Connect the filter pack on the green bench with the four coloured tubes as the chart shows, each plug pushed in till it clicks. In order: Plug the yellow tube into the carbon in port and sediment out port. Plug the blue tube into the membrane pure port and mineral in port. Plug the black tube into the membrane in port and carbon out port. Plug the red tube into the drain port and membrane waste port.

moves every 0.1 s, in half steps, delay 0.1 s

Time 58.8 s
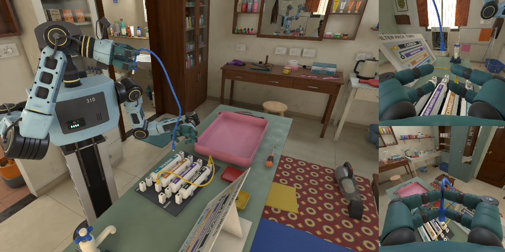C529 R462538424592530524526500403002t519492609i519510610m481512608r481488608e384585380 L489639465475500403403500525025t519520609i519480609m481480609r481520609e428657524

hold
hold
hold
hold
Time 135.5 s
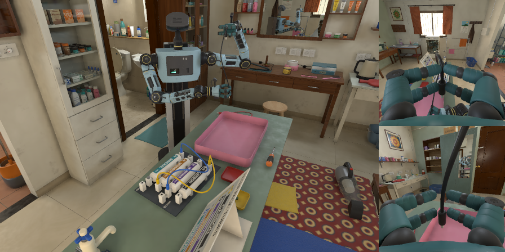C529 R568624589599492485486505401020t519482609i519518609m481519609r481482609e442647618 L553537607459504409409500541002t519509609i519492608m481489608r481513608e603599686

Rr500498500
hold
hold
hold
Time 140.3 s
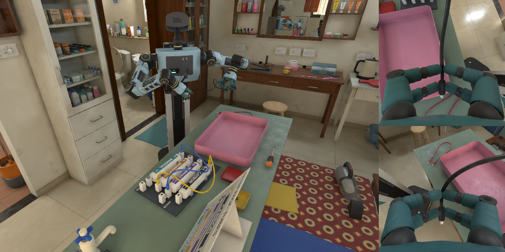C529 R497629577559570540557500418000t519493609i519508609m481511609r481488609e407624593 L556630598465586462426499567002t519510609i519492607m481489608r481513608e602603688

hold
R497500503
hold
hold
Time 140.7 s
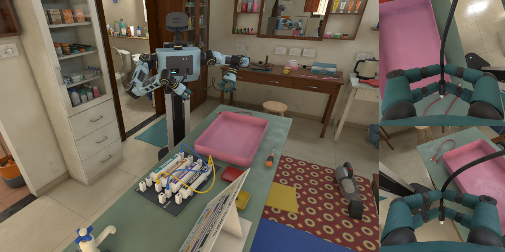C529 R497629577558571541558500418000t519493609i519508610m481511609r481488609e407623592 L556631598466587463426500567002t519510609i519492607m481489608r481513608e602601687

hold
hold
hold
hold
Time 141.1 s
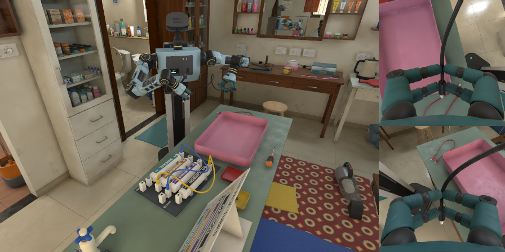C529 R497629577558571541558500418000t519493609i519509610m481511609r481488609e407623592 L556631598466587463426500567002t519510609i519492607m481489608r481513608e602601687

hold
hold
hold
hold
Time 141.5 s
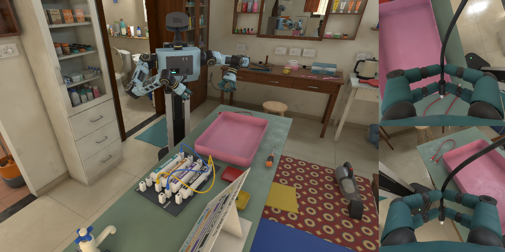C529 R497629577558571541558500418000t519493609i519509610m481511609r481488609e407623592 L556631598466587463426500567002t519510609i519492607m481489608r481513608e602601687

hold
B502496502
B505491505
B509486509
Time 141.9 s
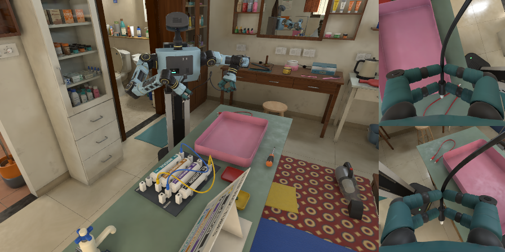C529 R496629576557571541558500419000t519493609i519509610m481511609r481488609e406623591 L556631598466587463426500567002t519510609i519492607m481489608r481513608e601601687

R493500497500500500500 B512481511
B515476514
B518472517
B521467520
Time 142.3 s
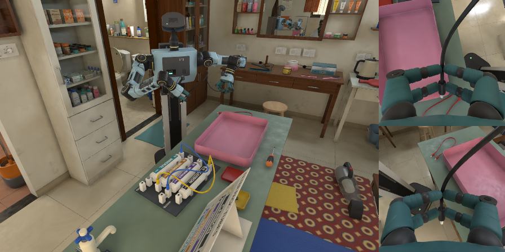C529 R492629569555571544562500421000t519493609i519509610m481511609r481488609e401623580 L550631592468587462423500564002t519510609i519492607m481489608r481513608e592601684

B523463522
B526459524
B529456527
B531452529
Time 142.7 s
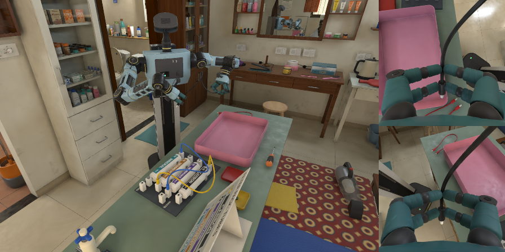C529 R485629556552571548567500426000t519493609i519509610m481511609r481488609e394623560 L542631584471587459418500558002t519510609i519492607m481489608r481513608e577601678

B533449531
B534446532
B536444533
B538442535
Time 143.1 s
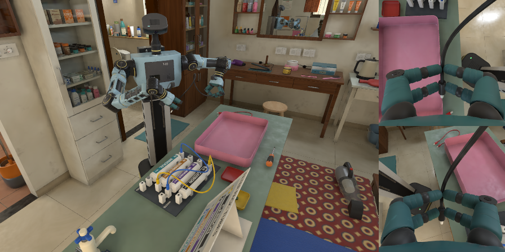C529 R477629535547571553575500434000t519493609i519509610m481511609r481488609e387623533 L530631569476587456413500548002t519510609i519492607m481489608r481513608e557601668

B539441536
B539440537
B540439537
B541438537
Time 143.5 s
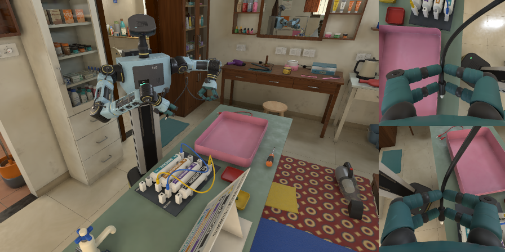C529 R472629516541571557581500442000t519493609i519509610m481511609r481488609e382623502 L522631555480587454408500540002t519510609i519492607m481489608r481513608e536601655

B540438537
B540439537
B539440536
B538441536
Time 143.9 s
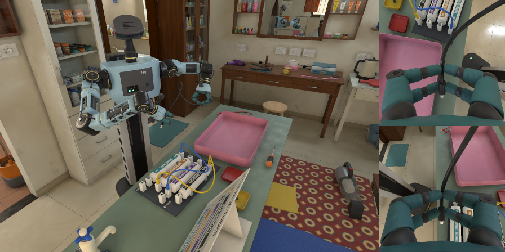C529 R468629494535571562587500451000t519493609i519509610m481511609r481488609e381623470 L513631538486587453404500529002t519510609i519492607m481489608r481513608e516601639

B537443535
B536445533
B534447531
B532450530
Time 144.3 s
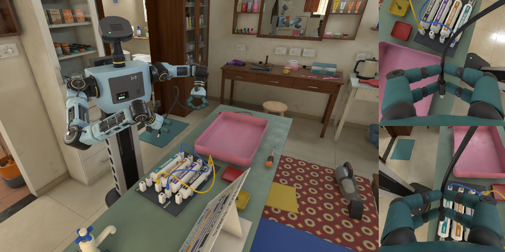C529 R467629471527571565592500461000t519493609i519509610m481511609r481488609e382623441 L506631520491587451402500518002t519510609i519492607m481489608r481513608e500601623

B530454528
B528457526
B525461524
B522465521
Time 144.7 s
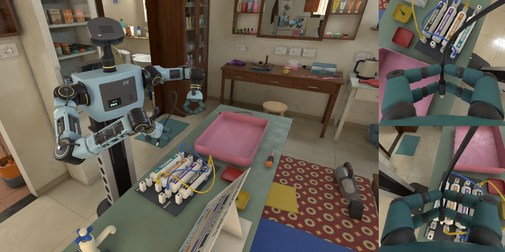C529 R467629458523571567595500468000t519493610i519509610m481511609r481488609e386623418 L504631509494587451401500511002t519510609i519492607m481489608r481513608e489601609

B520469518
B517473516
B513478513
B510483510
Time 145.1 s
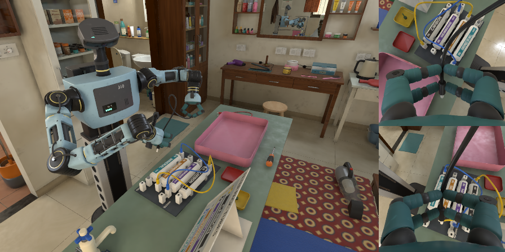C529 R468629447519571568596500472000t519493610i519509610m481511609r481488609e389623404 L502631501497587451400500506002t519510609i519492607m481489608r481513608e482601600

B508488507
B504493504
hold
hold
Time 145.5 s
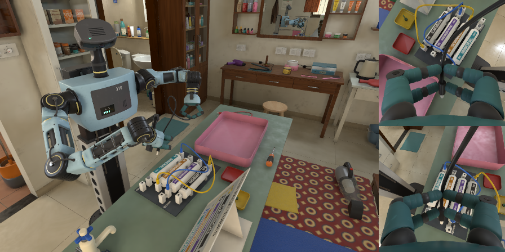C529 R469629445518571568596500474000t519493610i519509610m481511609r481488609e390623400 L501631499497587451400500505002t519510609i519492607m481489608r481513608e480601597

B501499501
B502498502
B502497502
B502496502
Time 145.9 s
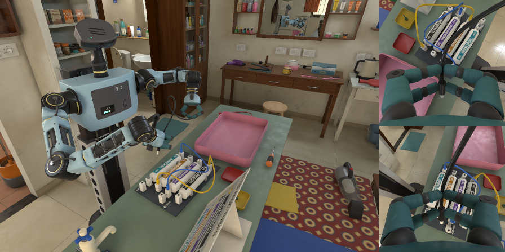C529 R469629445518571568597500474000t519493610i519509610m481511609r481488609e390623399 L502631499498587450400500504002t519510609i519492607m481488608r481513608e480601597

B503496502
B503495503
B503494504
B504493504
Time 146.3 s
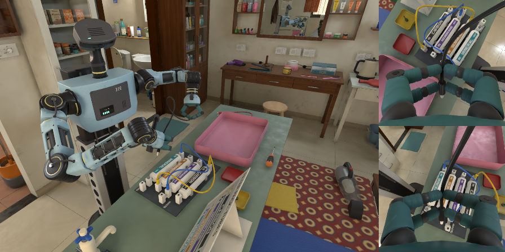C529 R469629443517571568597500475000t519493609i519509610m481511609r481488609e391623397 L501631497498587450400500504002t519510609i519492607m481488608r481513608e479601595

B505493504
B505493504
B505492505
B505492505
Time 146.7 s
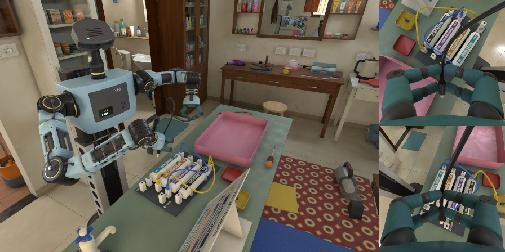C529 R470629440517571569597500476000t519493609i519509610m481511609r481488609e392623393 L501631495499587450400500502002t519510609i519492607m481488608r481513608e477601593

B505492505
B505491505
B505491505
B506491505
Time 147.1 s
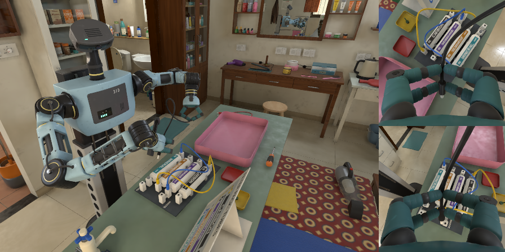C529 R470629437516571569598500478000t519493609i519509610m481511609r481488609e393623389 L501631492500587450400500501002t519510609i519492607m481488608r481513608e475601590

B506491506
B506490506
B505491505
B505491505
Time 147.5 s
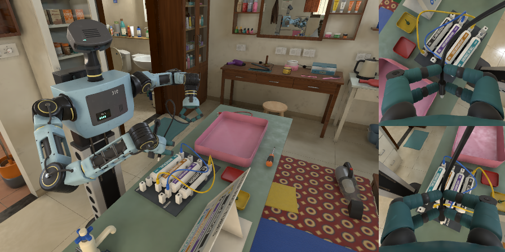C529 R471629434514571569598500479000t519493609i519509610m481511609r481488609e395623384 L500631490500587450400500499002t519510609i519492607m481488608r481513608e473601586

B505491505
B505492505
B505492505
B505492505
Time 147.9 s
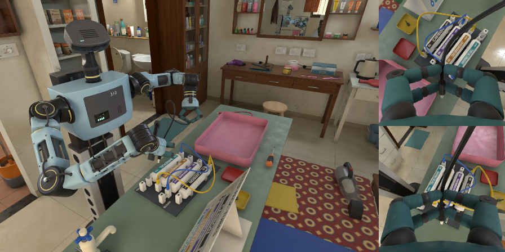C529 R471629431513571569598500481000t519493609i519509610m481511609r481488609e396623380 L500631487501587450400500497002t519510609i519492607m481488608r481513608e472601584

B505493504
B504494504
B503494504
B503495503
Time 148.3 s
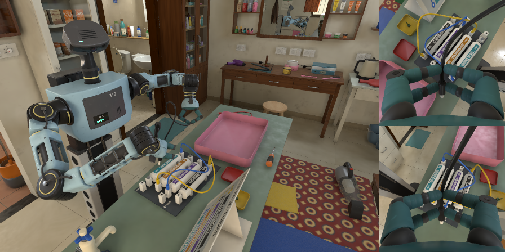C529 R472629429512571569598500482000t519493609i519509610m481511609r481488609e397623377 L500631485502587450400500496002t519510609i519492607m481488608r481513608e470601581

B503496502
B503496502
B502496502
hold
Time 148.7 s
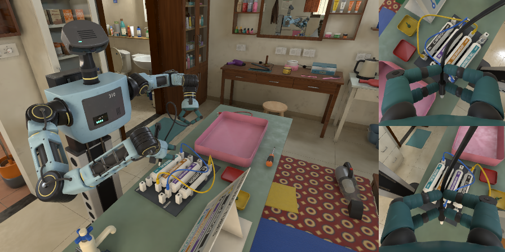C529 R472629427512571570599500483000t519493609i519509610m481511609r481488609e398623375 L500631484502587450400500496001t519510609i519492607m481489608r481513608e470601580

B501499501
hold
hold
hold
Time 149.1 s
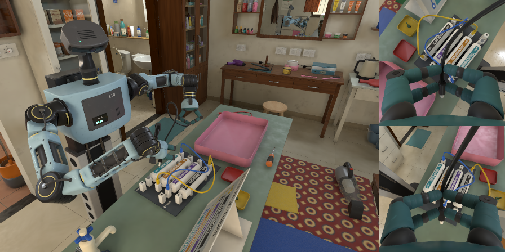C529 R473629427512571570599500483000t519493609i519509610m481511609r481488609e398623374 L500631484502587450400500495001t519510609i519492607m481488608r481513608e469601579

hold
hold
hold
hold
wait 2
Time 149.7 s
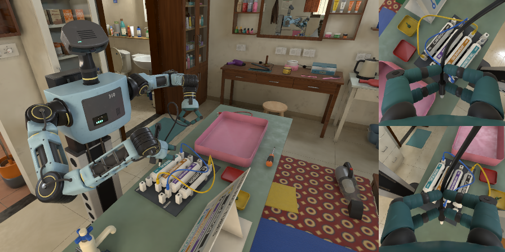C529 R473629427512571570599500483000t519493609i519509610m481511609r481488609e398623374 L500631484502587450400500495001t519510609i519492607m481488608r481513608e470601580

hold
hold
hold
hold
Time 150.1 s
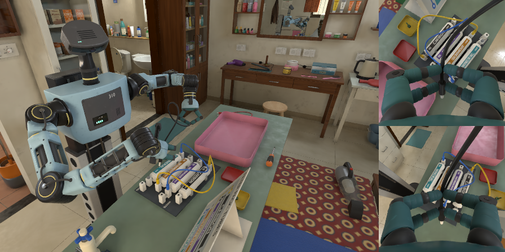C529 R472629427512571570599500483000t519493609i519509610m481511609r481488609e398623374 L500631484502587450400500495001t519510609i519492607m481488608r481513608e470601580

hold
hold
hold
hold
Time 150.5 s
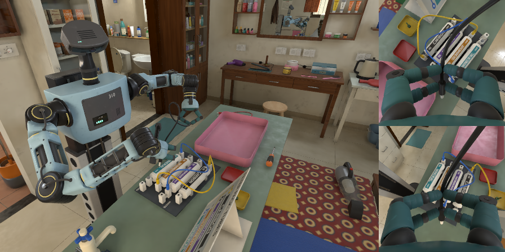C529 R472629427512571570599500483000t519493609i519509610m481511609r481488609e398623374 L500631484502587450400500495001t519510609i519492607m481488608r481513608e470601580

hold
hold
R501504498507502498500 L499502497492500499500
R505508498514504497500 L502506494481502499500
R513516494523508496500 L508514490469502497500
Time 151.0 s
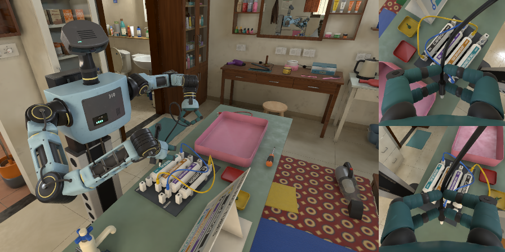C529 R473630427513568572598500482000t519493609i519509610m481511609r481488609e397624375 L500631483502584446400500496001t519510609i519492607m481488608r481513608e468604580

R519524494530510494500 L512520485460502498500
R526532493537510492500 L518530481454502498500
R531538490542512490500 L522536476448502497500
R536546490543514488500 L522542474446502497500
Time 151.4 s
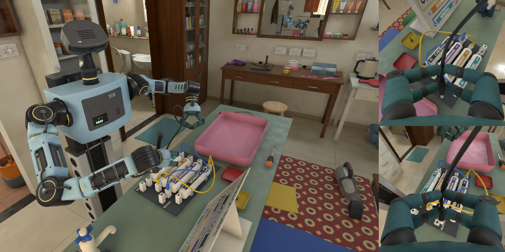C529 R478635426520551584597500477000t519493609i519509610m481511609r481488609e394631378 L504636480501567426400499498002t519510609i519492607m481488608r481513608e459618580

R537552488543514488500 L522548474444502496500
R534560489541514488500 L524556477444502496500
R532566488542514486500 L524564477446502497500
R527572491537512486500 L520570480449502498500
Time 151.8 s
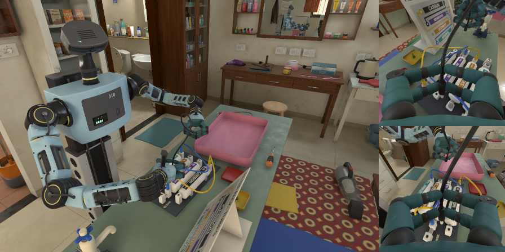C529 R486646424531523592595500468000t519493609i519509610m481511609r481488609e393639385 L509646474500535406400500500002t519510609i519493607m481488608r481513608e450634574

R524572492533512487500 L514570484456502498500
R515566495525510490500 L509562488466502500500
R508552496517508494500 L503550493477502500500
R503530499510504497500 L500530496487500500500
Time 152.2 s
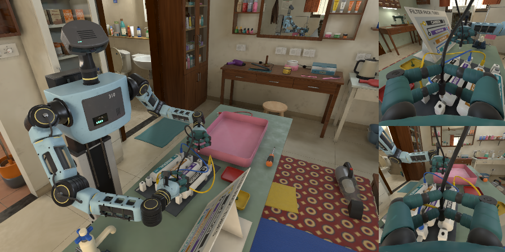C529 R489655423536508593593500464000t519493609i519509610m481511609r481488609e395643392 L511656472498516401400500502002t519510609i519493607m481488608r481513608e444645564

hold
R497502501
hold
hold
hold
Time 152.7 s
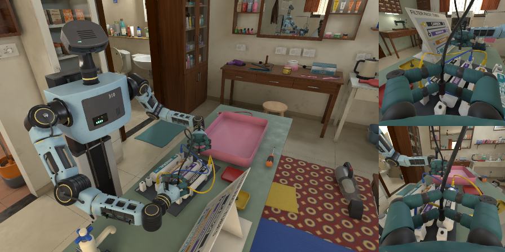C529 R489657423537506593593500463000t519493609i519509610m481511609r481488609e395643393 L511657472499514401400500501002t519510609i519493607m481488608r481513608e444646563

hold
hold
L500498500
hold
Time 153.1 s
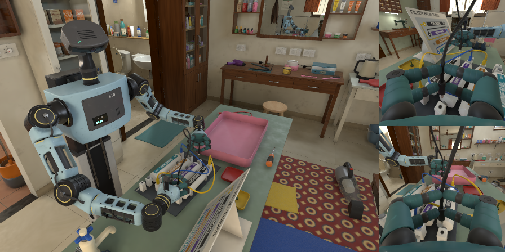C529 R489657423537507593593500463000t519493609i519509610m481511609r481488609e395643393 L511657472499514401400500501001t519510609i519493607m481488608r481513608e444646563

hold
L497500501
hold
hold
R496500499 L498500499
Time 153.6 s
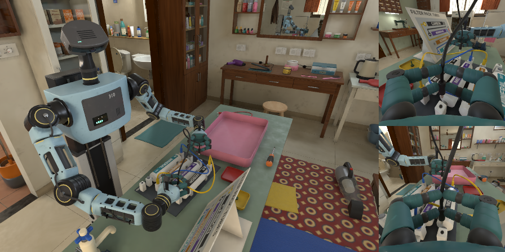C529 R489657423537507593593500463000t519493609i519509610m481511609r481488609e395643393 L511658472499514401400500501001t519510609i519493607m481488608r481513608e444646563

R496510499500500496500t500510492i500485487m500486489r500514490 L501514503t500490492i500511492m500513490r500487490
R494522498498500493500t500511490i500483484m500484486r500516487 L502528505t500489491i500513490m500515488r500485488
R496530499498500493500r500516487 L500536504r500485488
R496532499m500484486 L499534504i500514490m500515488
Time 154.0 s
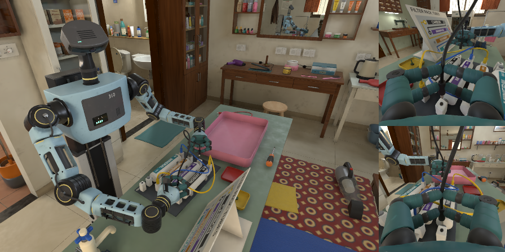C529 R489660422537506593593497463000t519493609i519509610m481510609r481489608e396644393 L511662473499514401400500501001t519510609i519493607m481489608r481512608e444647561

R497528501t500511491 L497528501500500500500
R497524501 L497524501r500485488
R498520499i500483485m500484487 L497518501
R496516499t500509493i500486488m500487490r500513490 L499516502
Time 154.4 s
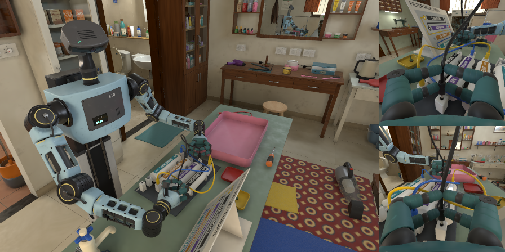C529 R489665422537506593593497463000t519493609i519509610m481510609r481489608e397643395 L511666473499514401400499501000t519510609i519493607m481489608r481512608e443648560

R497514497t500507495i500488491m500490493r500510493 L499514504
R497512497t500506497i500491494m500493495r500507496 L498514506
R497510497t500506496i500490493m500492494r500508495
Rr500509494
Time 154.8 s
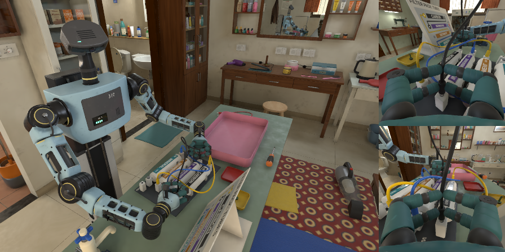C529 R488667422537506593593497463000t519493610i519509610m481511609r481488609e398643395 L511668474499514401400500501000t519510609i519493607m481489608r481512608e443649559

Rt500507495i500489491m500490493
Ri500488491r500510493
Rt500508494i500488490m500489492r500511492
Ri500487490
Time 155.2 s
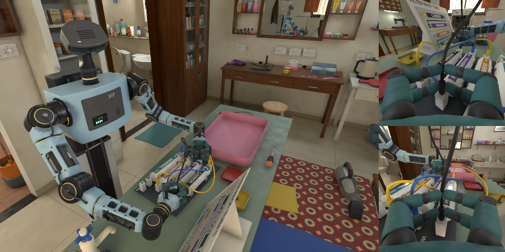C529 R488668422537506593593497463000t519493609i519509610m481510609r481488609e398643395 L511669474499514401400499501000t519510609i519493607m481489608r481512608e443649559

Rt500508493i500487489m500488491r500512491
Rt500509493i500486489
Ri500486488m500487490r500513490
Rt500508494i500487490m500489492r500511492
Rt500506495i500490492m500492494r500508494
Rt500504497i500493495m500495496r500505496
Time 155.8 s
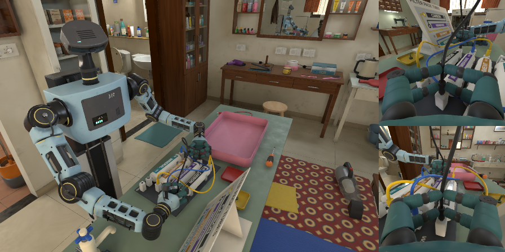C529 R488668422537506593593497463000t519493609i519509610m481510609r481488609e398643395 L511669474499514401400499501001t519510609i519493607m481489608r481512608e443649559

Rt500503498i500494496m500496497r500504497
R497504501t500504498r500505497 L499506502
R497510501t500504497i500493495m500494496 L499512502
R497516501t500505497r500507496 L497516501
R499520502i500492494 L499522502
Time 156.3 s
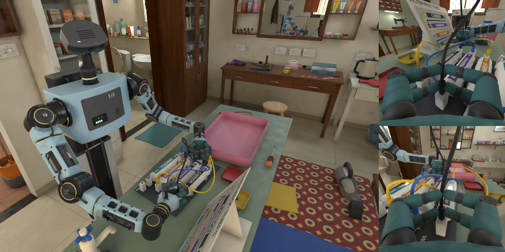C529 R488668422537506593593496463000t519493609i519509610m481511609r481488609e399643395 L511669474499514401400500501001t519510609i519493607m481489608r481512608e443649559

R499522502r500506496 L499522502
R499520502t500504498i500494496m500496498r500504498 L499522502
R499520502 L500516500
Rm500496497
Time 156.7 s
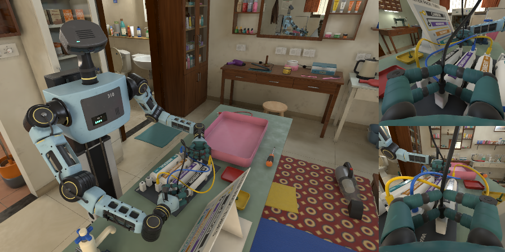C529 R488670422537506593593496463000t519493610i519509610m481511609r481489608e400642395 L511671474499514401400500501001t519510609i519493607m481489608r481512608e444649558

hold
R501510503
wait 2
R501506503 L500510500
R499500502 L500500500e500496506
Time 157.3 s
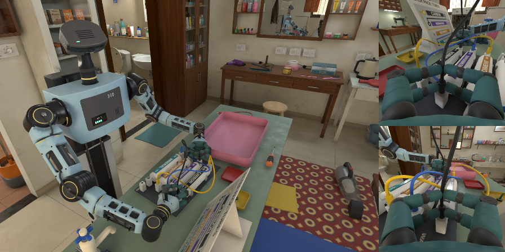C529 R488670422537506593593496463000t519493610i519510610m481511609r481489608e400642395 L511671474499514401400500501001t519510609i519493607m481489608r481512608e444649558

R499498502 L500496500
R499498502
Rt500501498i500496496m500497498r500502498 Lt500491492i500511492m500513490r500487490
Rt500495499i500502498m500502500r500497500 L497500501t500499496i500501497m500504495r500496495
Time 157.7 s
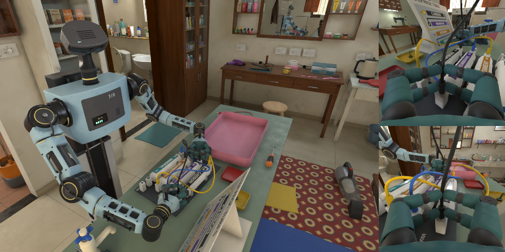C529 R488670422537506593593497463000t519493610i519510610m481511609r481489608e399643395 L511670474499514401400499501001t519510609i519493607m481489608r481512608e444649559

R499502502t500489499i500508498m500508500r500493500 Lt500507499i500490502m500494500r500505500
Rt500487501i500511500m500509501r500492501 Lt500510501i500487503m500491501r500508501
Rt500488501r500492501 Lt500510501i500486504m500491501r500508501
Rt500491501r500496501 Lt500505501i500492502m500495501r500507501
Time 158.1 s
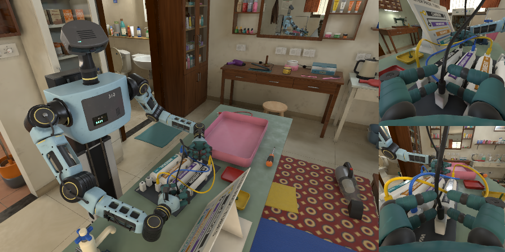C529 R488670422537506593593497463024t519479609i519519609m481519609r481480609e399642395 L512670474499514401400499501024t519520609i519481609m481480609r481519609e443649559

Rt500498500 Lt500501500i500497501r500505501
Rt500501500 L497500501r500504501
Rt500502500 Li500501500
hold
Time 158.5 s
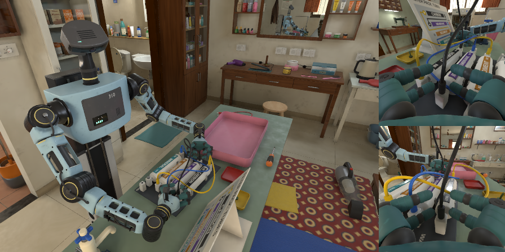C529 R488670422537506593593497463025t519479609i519520609m481520609r481480609e399643395 L512670474499514401400499501025t519520609i519480609m481480609r481522609e443649559

Rt500501500 Lr500501500
hold
R493492491 L498494512r500499500
R486482474 L498484529
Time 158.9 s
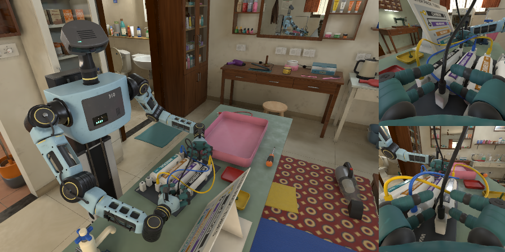C529 R488670421537506593593497463025t519480609i519520609m481520609r481480609e399643395 L512670474499514401400499501025t519520609i519480609m481480609r481522609e443648560

R479464458499500502500 L499472549
R474444450 L501462560
R476422461499500504500e462496460 L508464552507494498500r500499500
R479402488497502503500 L519472535517484500500
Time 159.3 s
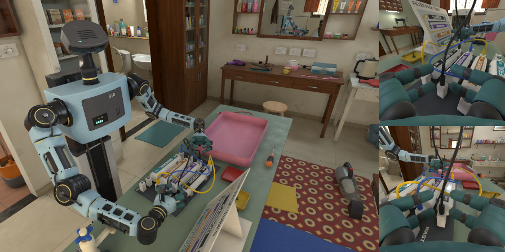C529 R485659413538508592593498462025t519480609i519520609m481520609r481480609e394642390 L513664484501517401400500499025t519520609i519480609m481480609r481521609e441645565

R481398512492504504500 L532482518529474502500
R480404525490506505500 L538488512537466503500
R481416529489508507500 L541492511543462505500
R480426531489508507500 L543492512546460509500
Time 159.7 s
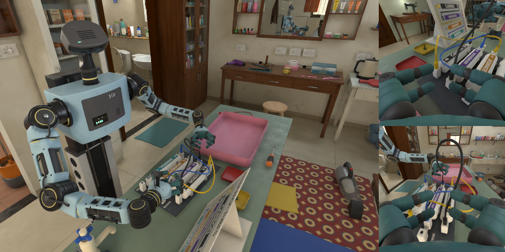C529 R482645417540515590591499459025t519480609i519520609m481520609r481480609e386643385 L519663486517536408402499482024t519520609i519480609m481480609r481520609e442638573

R482434532490508505500 L544492512544460512500
R482440530490508505500 L544492512542460514500
R481446529490508505500 L543494512541462515500
R481450529490508505500 L543494512540462519500
